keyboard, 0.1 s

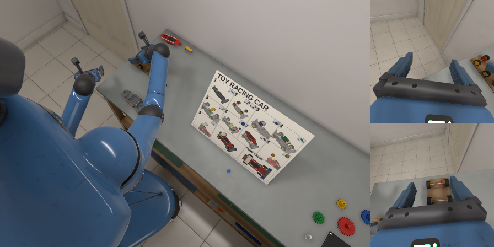R -264 932 836, -63 61 47, 60 1 80, 86. L -472 902 711, -24 57 79, 96 0 29, 94. Base. Camera 1002, -2 90 43, 100 2 0

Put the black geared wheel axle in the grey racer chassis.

R> a2 f1 w4 e1 x1
